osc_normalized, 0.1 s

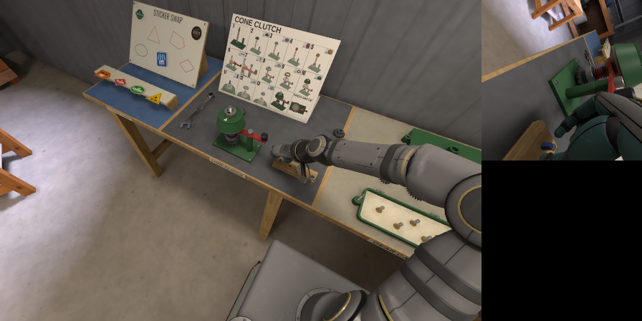R 421 280 858, 34 1 -94, -2 100 1, 13, tips 13 21 105, 13 57 106, 6 36 62. Base. Camera 1 195 1459, 48 28 -83, 50 -87 0

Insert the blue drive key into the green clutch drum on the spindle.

[0.000, 0.000, 0.000, 0.000, 0.000, 0.000, 0.88, 0.000, 0.048, -0.006, 0.006, -0.039, -0.006, 0.000, 0.000, -0.007, 0.000, 0.000, 0.000]
